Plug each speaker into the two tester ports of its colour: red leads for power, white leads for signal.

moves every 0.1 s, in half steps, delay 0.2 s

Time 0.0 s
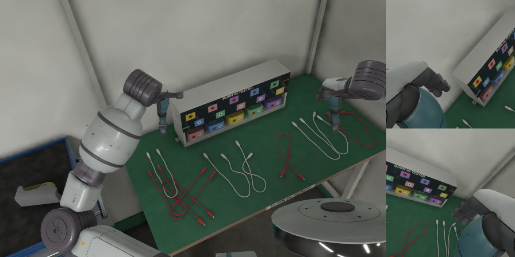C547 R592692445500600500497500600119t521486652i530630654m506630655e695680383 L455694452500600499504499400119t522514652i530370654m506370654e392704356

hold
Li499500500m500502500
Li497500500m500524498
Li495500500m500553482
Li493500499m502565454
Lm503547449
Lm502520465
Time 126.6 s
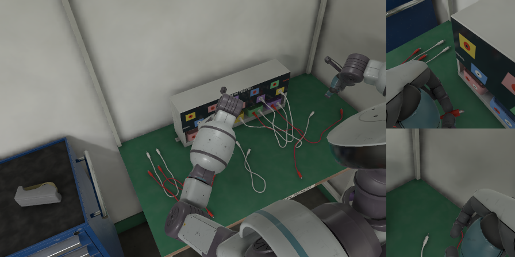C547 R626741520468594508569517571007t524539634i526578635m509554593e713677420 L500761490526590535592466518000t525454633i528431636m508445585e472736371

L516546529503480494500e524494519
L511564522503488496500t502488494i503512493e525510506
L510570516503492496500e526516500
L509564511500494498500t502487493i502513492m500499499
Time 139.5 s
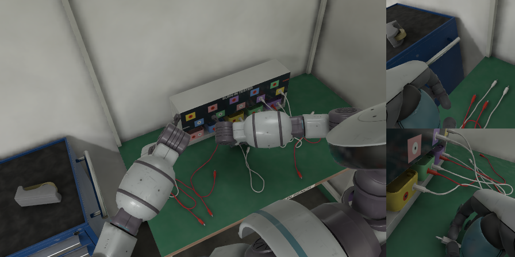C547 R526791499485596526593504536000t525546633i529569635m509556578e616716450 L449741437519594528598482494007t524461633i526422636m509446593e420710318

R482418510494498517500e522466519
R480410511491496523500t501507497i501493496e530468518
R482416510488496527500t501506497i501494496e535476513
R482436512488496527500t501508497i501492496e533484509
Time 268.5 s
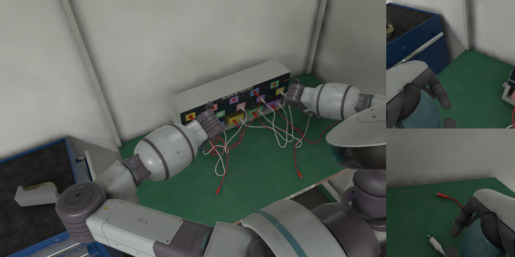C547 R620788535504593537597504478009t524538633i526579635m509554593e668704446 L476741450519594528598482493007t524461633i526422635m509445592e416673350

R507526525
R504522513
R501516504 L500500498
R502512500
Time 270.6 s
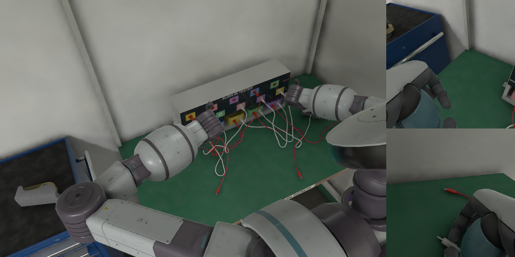C547 R622795541505593537597504477003t524538633i528568635m509554593e662707447 L476741450519594528598482493007t524461633i526422635m509445592e416673350

Rt502517493i503486492
Rt502513494i502488493m500500496
Rt502510496i502490495m500500496
Rt501506498i501493497m500500496
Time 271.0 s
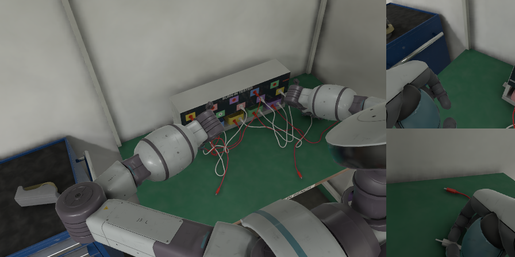C547 R622795541505593537597504477000t523542632i528567634m509553589e662707447 L476741450519594528598482493007t524461633i526422635m509445592e416673350

Rm500500496
Rt502506498m500500496
Rm500500496
Rt502507498m500500496
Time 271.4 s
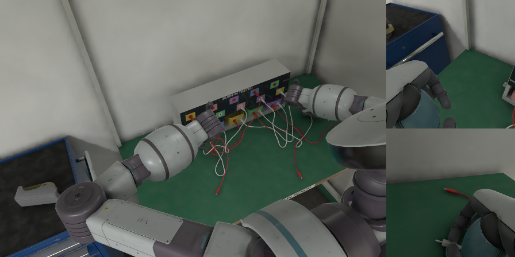C547 R622795541505593537597504477000t523542632i528567635m509554585e662707447 L476741450519594528598482493007t524461633i526422635m509445592e416673350

Rt502510496i502490494m500501497
R500500502t502512495i502489493
R500494500t503513494i503487492m500502499
R498486498i503488493
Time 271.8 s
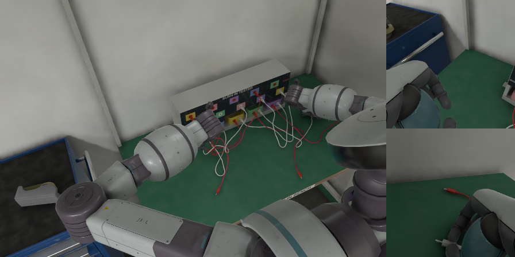C547 R622795541505593537597504477000t523542632i528567635m509555579e662707447 L476741450519594528598482493007t524461633i526422635m509445592e416673350

R497474495502498500500t503508497i502492495m500501499
R493458491502494502500t502506498i501494496
R488442482499490506500e541468498
R478428473499484510500t502507497i501493496e551460493
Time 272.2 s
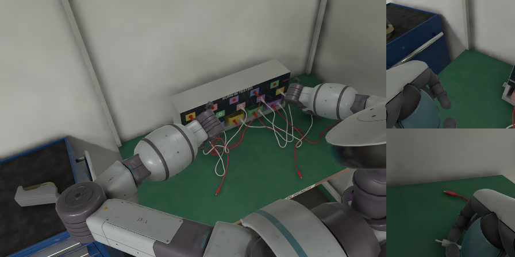C547 R621791541504593538597505478000t523542633i528567635m509556578e664706447 L476741450519594528598482493007t524461633i526422635m509445592e416673350

R467420463498476512500t503509496i502491494e558458488
R456418455496468516500t503511495i502489493e563458485
R448422452494462517500t503513495i503488493
R438430451494460517500t503514494i503487492
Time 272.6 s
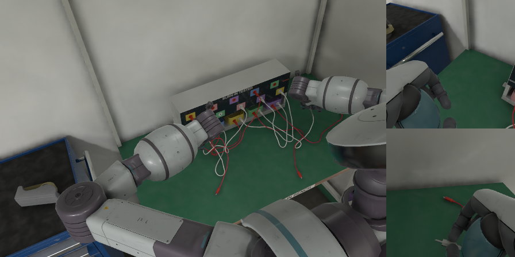C547 R615775535492592537599512492000t524542633i528567635m509556578e674698445 L476741450519594528598482493007t524461633i526422635m509445592e416673350

R430436452494460517500t503516492i503485490
R420452450492464517500
R414464452492468513500e501488504
R406474452494470511500e484496512
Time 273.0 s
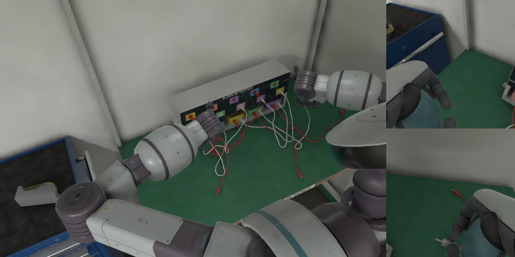C547 R601761524472592528595523518000t524543633i528567635m509556578e684692442 L476741450519594528598482493007t524461633i526422635m509445592e415673350

R401482456495474509500e471506516
R397486455495478507500t503513494i502486491e459516518
R399488456495478505500t503509496i502490494e453518522
R397490457495480507500t502506498i500493496e446518523
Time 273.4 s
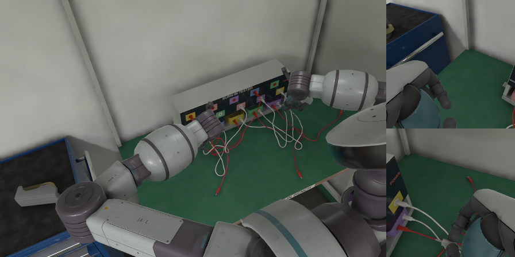C547 R581756514461590518588531536000t524543633i528567635m509556578e681691444 L476741450519594528598482493007t524461633i526422635m509445592e416673350

R397496457495484505500t502507497i500492495e440522524
R395496459495488505500t502506497i500493495e430522524
R394498461495490503500e424524524
R394500467497494504500e416526523
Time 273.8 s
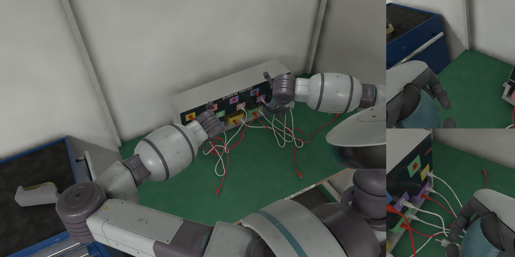C547 R559754504456589510582535546000t524543633i529566635m509556578e670695449 L476741450519594528598482493007t524461633i526422635m509445592e416673350

R394504475497498504500i501494496e410526522
R396510489497502504500e404524519
R399514502497506504500e401520514
R409522513498510502500
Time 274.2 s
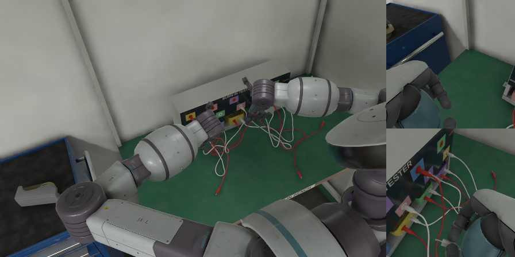C547 R539754498454588506579538548000t524542633i528566635m509556578e653700454 L476741450519594528598482493007t524461633i526422635m509445592e416673350

R424530522500512502500t502508497i501492495m500500501
R444536522500510502500t502510496i501490494
R463532519500508502500t503511495i502489493
R478524515502506500500t503513494i503487492 L500498500
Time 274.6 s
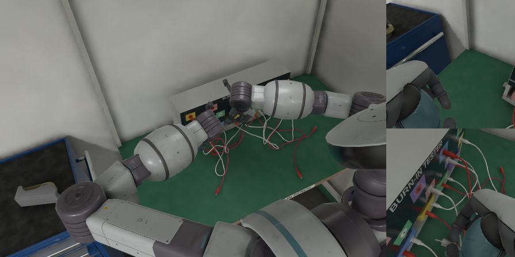C547 R518759501453588508582540541000t524543633i528566635m509556578e633705456 L475741450519594528598482493007t524461633i526422635m509445592e416673350

R488518510502504500500i501488492
Rt502510495i500489493m500500499
Rt501506497i501493495
hold
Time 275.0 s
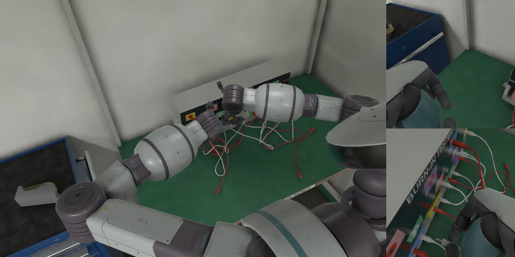C547 R514764504453588510583540539000t525543633i529566635m509556579e625707455 L475741450519594528598482493007t524461633i526422635m509445592e416673350

R500500500500502500500t502506498
Ri501494496
R500500500
hold
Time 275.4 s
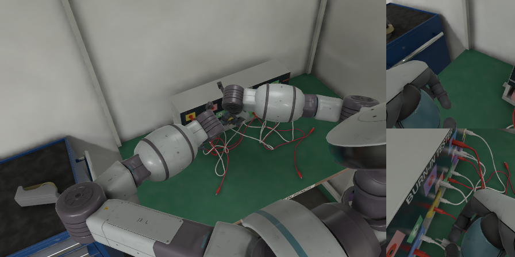C547 R514764504453587510583541538000t525542633i528566635m509556578e625707455 L476741450519594528598482493007t524461633i526422635m509445592e416673350

hold
hold
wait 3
R500500502
R496500512502500500500
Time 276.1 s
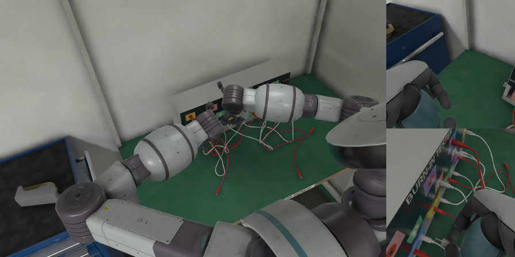C547 R514764504453587510583541538000t525543633i528567635m509556578e625708455 L475741450519594528598482493007t524461633i526422635m509445592e416673350

R491500521506500503500
R488498531508500503500e489492505
R485498534506502503500e485490506
R486498528504502503500
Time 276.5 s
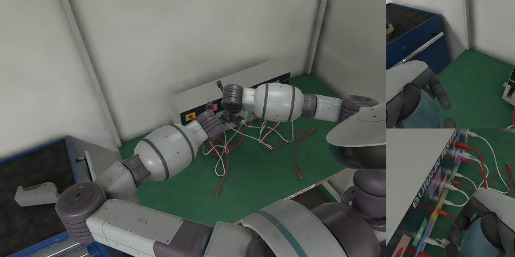C547 R513764507452587512583540539000t525543633i528567635m509556578e624707455 L475741450519594528598482493007t524461633i526422635m509445592e416673350

R489502519
R494498513
R496496512
R497498508
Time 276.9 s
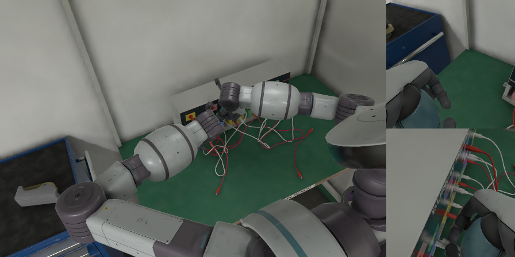C547 R510764513451586514583541539000t525543633i528567635m509556578e621706456 L475741450519594528598482493007t524461633i526422635m509445592e416673350

R497500506t501507497i501491495m500500501
R497500504t502509496i502490494
Rt502511495i503488493
Rt502512494i503487492
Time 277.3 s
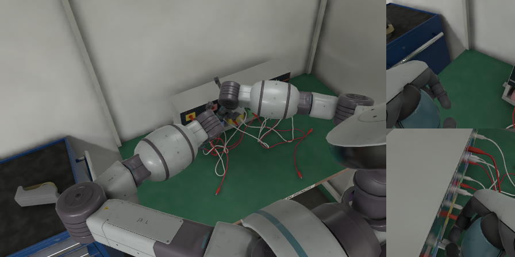C547 R510764514451586515583541539000t525543633i528567635m509556578e621706456 L476741450519594528598482493007t524461633i526422635m509445592e416673350

Rt502513493i500484489
Rt503514493i498483487
Rt504512494i503486491
Rt504513494i503485490
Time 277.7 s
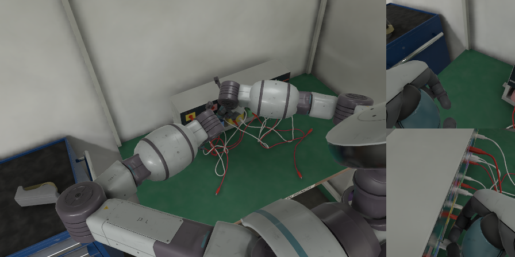C547 R510764514451586515583541539000t523544633i528567636m509556579e620706456 L476741450519594528598482493007t524461633i526422635m509445592e415673350

Rt503509496i502489493m500500499
Rt503505498i502493495m500500498
R500498502i501493495m500500499
hold
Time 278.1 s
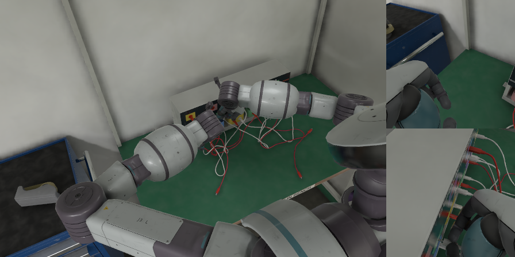C547 R510764514451586515583541539000t524544633i528567636m509556578e620706456 L475741450519594528598482493007t524461633i526422635m509445592e416673350

Rt502507497i501491494m500500501
R497500504t503509496i502490493
R497502508t503510495i503488492
R496500512t503512495i503487492
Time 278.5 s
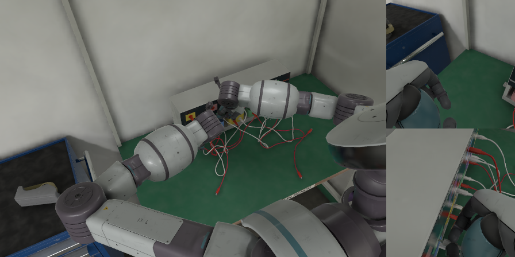C547 R510764514451586515583541539000t524543633i528567635m509556578e620706456 L475741450519594528598482493007t524461633i526422635m509445592e416673350

R494500513t503514494i503485491
R494500511i504485490
R494500513t505516493i504483489
R494500515t505516493
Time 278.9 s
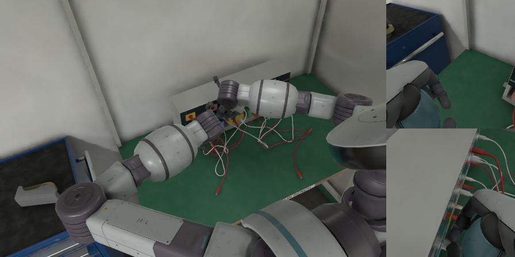C547 R509764515451586515583541539000t523544632i528567635m509556578e619706456 L476741450519594528598482493007t524461633i526422635m509445592e416673350

R494500517
R494500517
hold
hold
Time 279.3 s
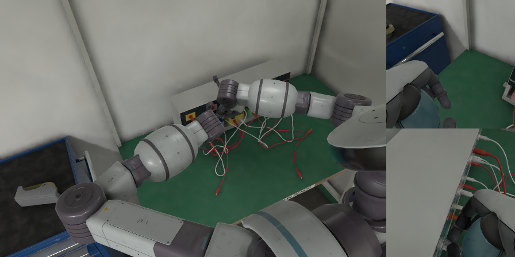C547 R509764516451586515583541539000t523544632i527567636m509556578e618706456 L476741449519594528598482493007t524461633i526422635m509445592e416673350

R496500512
Rt504516492i504483489
R500502502
hold
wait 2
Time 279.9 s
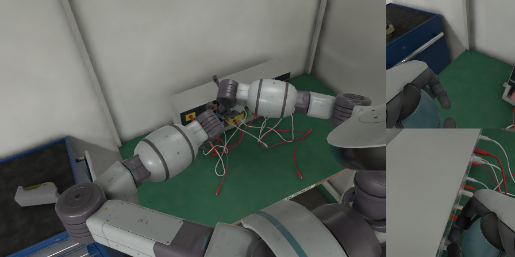C547 R508764517451586515583541539000t523544633i527567636m509556578e618706456 L476741450519594528598482493007t524461633i526422635m509445592e415673350

R500500500500500500500
hold
hold
hold
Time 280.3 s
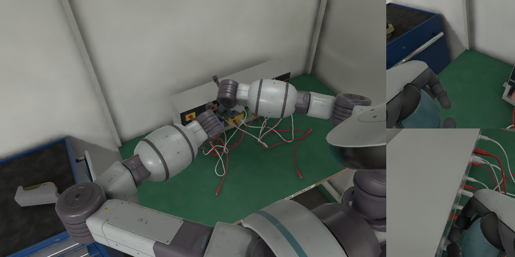C547 R508764517451586515583541539000t523544633i527567636m509556578e618706456 L475741450519594528598482493007t524461633i526422635m509445592e416673350

R500500500
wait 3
Rt502513494i503487492
R497500506t501505498i501495497
R497500510t500499500i500501500
R496498512
R497500510t501499500i500501500
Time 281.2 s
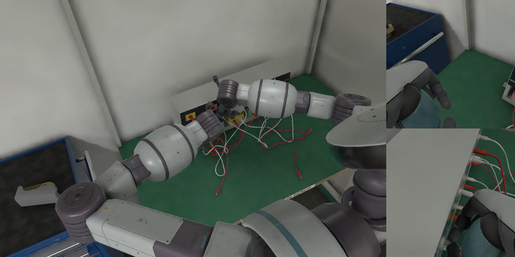C547 R508764517451586515583541539000t523544632i527567636m509556578e618706456 L476741450519594528598482493007t524461633i526422635m509445592e416673350

Rt501499500i500501500
Rt501497500i500503500
Rt501493500i499509500m500499504
Rt500493501i498513500m500499507
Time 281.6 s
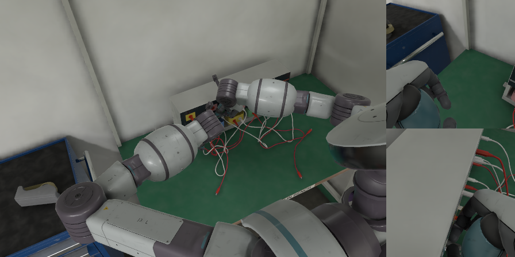C547 R508764518451586515583541539000t523542632i527568636m509556578e618706456 L475741450519594528598482493007t524461633i526422635m509445592e416673350

Rt500497501i498512500m500500507
Ri499508500m500500508
R502500500t500502500m500500507
R503500496t501503500m500499506
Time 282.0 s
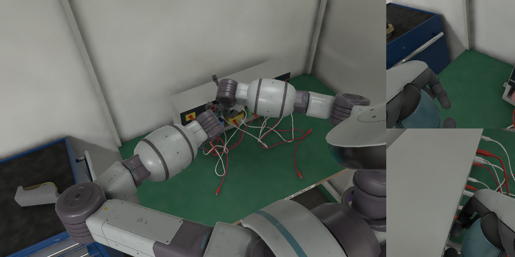C547 R508764518451586515583541539011t523536633i526579635m509555585e617706457 L475741450519594528598482493007t524461633i526422635m509445592e415673350

R503500496i500500501
R503500496i500497501
R503494496i501495500
R505490495
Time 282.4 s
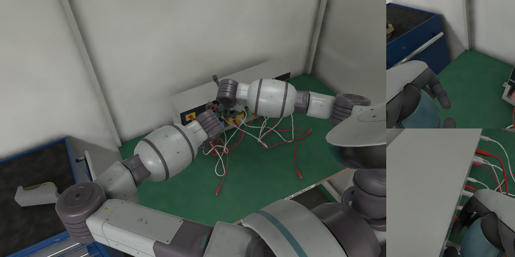C547 R508764518451586515583541539010t524538633i526583635m509554592e618706456 L476741450519594528598482493007t524461633i526422635m509445592e416673350

R507484493
R512476488i500499500
R519462482500496498500
R523448479500494498500e533478509 L502500500
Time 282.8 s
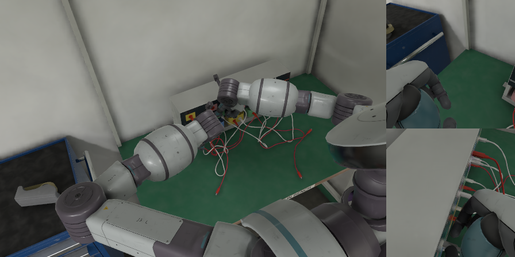C547 R509762517451586515583541539007t524539633i527578635m509554593e620705457 L475741450519594528598482493007t524461633i526422635m509445592e416673350

R529432478498492498500e541470512 L510496503500502502500
R532418476498488498500e543464512 L521494509500506502500
R535404483501480496500e544456514 L538494517500508502500
R534390491501476496500e544446516 L557496526502510502500
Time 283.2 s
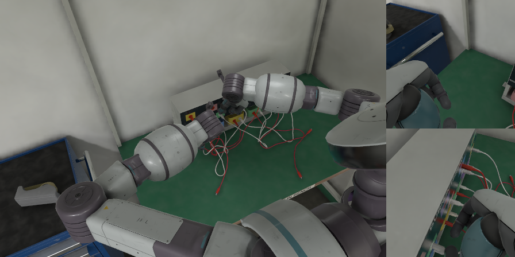C547 R514752512451586514582540542007t524539633i526578635m509554593e626702458 L476741450519594528598482492007t524461633i526422635m509445592e416673351

R529384494501472494500e538440517 L578500535502514502500
R527378498501468494500e534438517 L595502544499518504500
R522376499501468494500e530436516 L604504549499518504500
R522376499503468494500e526436514 L610510550501516504500
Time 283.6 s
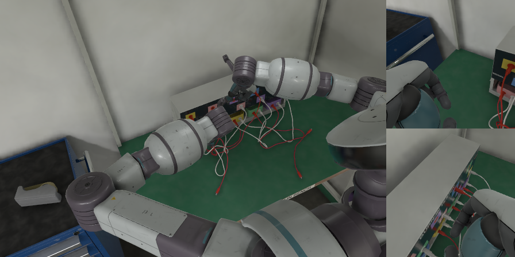C547 R521730509452587507575537555007t524539633i526578635m509554593e635691461 L487740455520594527597484485007t524461633i526422635m509445592e420673360

R523378497503466494500e525436512 L610514550502516502500
R521376497503464494500e525434508 L610512550502516502500
R525380497505462495500e525438506 L610514548502516502500
R527382498505458495500e530440502 L612514548502518502500
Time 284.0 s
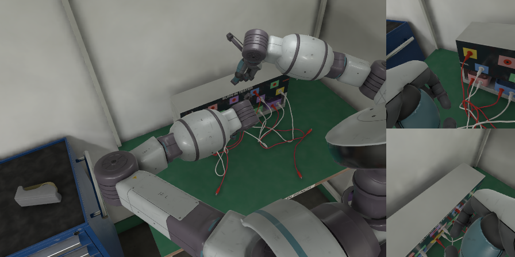C547 R525707508455589499563533570007t524539633i526578635m509554593e641678464 L507742464520595524596487474007t524461633i526422635m509445592e433676378

R531390496507452495500e536446499 L610516548502518502500
R533390497509448495500e539448497 L610514552504516503500
R539406495509446495500e546458492 L610520550504516503500
R543420494508448497500 L610526548504516503500
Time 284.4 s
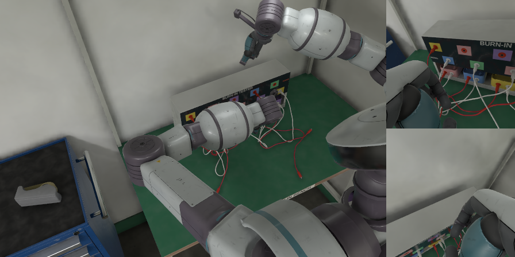C547 R531679507461592489537527589007t524539633i526578635m509554593e647665465 L533745476521595522591489461007t524461633i526422635m509445592e450678394

R543436494508454499500 L608524550504516503500e592512549
R539456493506464499500 L608528548502516502500e593510545
R529476494504474499500 L606528549504516503500e595512542
R519488497502484500500 L606532549504516503500e595550526
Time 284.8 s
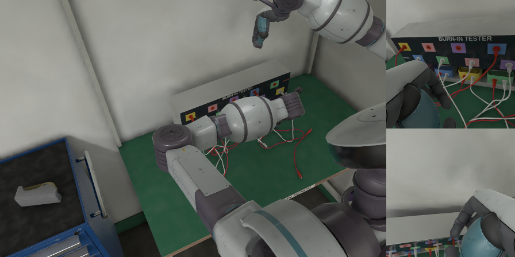C547 R540662506470594482503520598007t524539633i526578635m509554593e656658463 L556750486522595521586491450007t524461633i526422635m509445592e469681406

R508498499 L604532549504516503500e600582510
R504500501500498500500 L602534547504516501500e601584502
L595536544504516501500e597566498
L584544538504514501500
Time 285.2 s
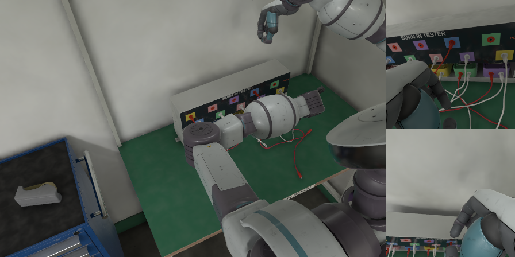C547 R545659505473594480490518598007t524539633i526578635m509554593e661657461 L579757496522596519580493440007t524461633i526422635m509445592e491690412

L566556532506512501500
L551568525506510501500e564550487
L534576519504508501500e553556479
L523580511502506500500e541546482
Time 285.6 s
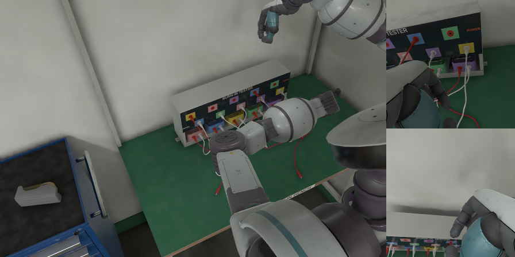C547 R545658505473594480490517598007t524539633i526578635m509554593e661657461 L596764504523596517574494433007t524461633i526422635m509445592e510700412

L513570508
L509562505502502500500e525534481
L505544505502502500500e519534480
L502530502502502500500e512528484
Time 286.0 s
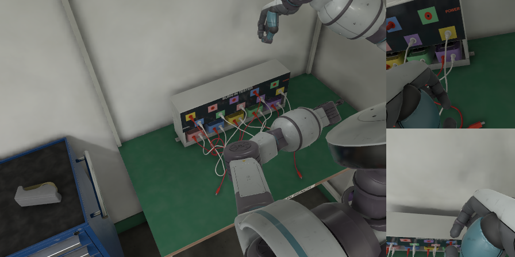C547 R545659505473594480490518598007t524539633i526578635m509554593e661657461 L604781507523596517570496429007t524461633i526422635m509445592e520709409

L500514500e506516489
hold
L500502500
hold
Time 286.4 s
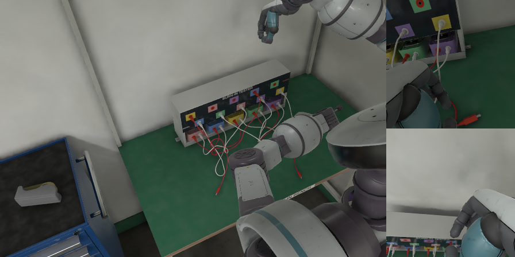C547 R545658505473594480490518598007t524539633i526578635m509554593e661657461 L605787508523596517569497428007t524461633i526422635m509445592e524714406

hold
R500500500
L502502502
L511506506
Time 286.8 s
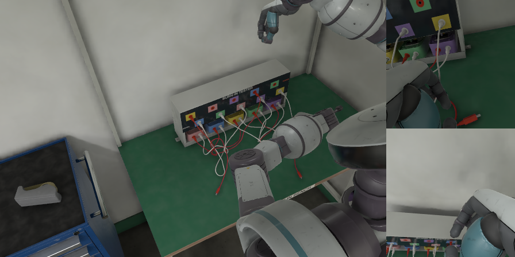C547 R545658505473594480490518598007t524539633i526578635m509554593e661657461 L605788508523596518569497428007t524461633i526422635m509445592e524715405

L521512511500498498500
L530520514500496498500
L528526514500496500500
L521526509
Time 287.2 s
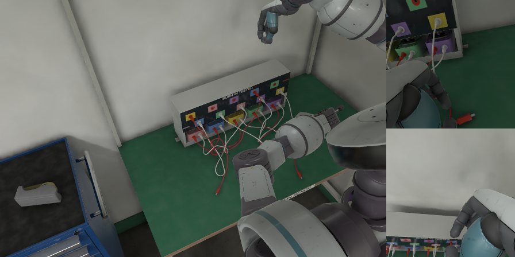C547 R545659505473594480490518598007t524539633i526578635m509554593e661657461 L607789509523596518569496428007t524461633i526422635m509445592e528715405

L507522505
L500514502
L498506500
hold
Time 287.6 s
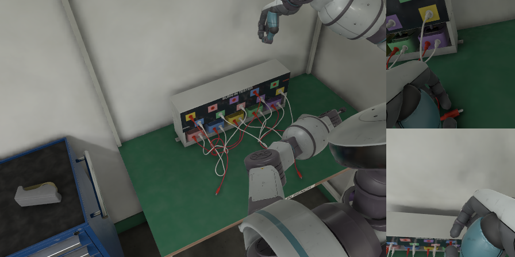C547 R545659505473594480490518598007t524539633i526578635m509554593e661657461 L611795511523596518571496429007t524461633i526422635m509445592e537715404

hold
L502502500
hold
hold
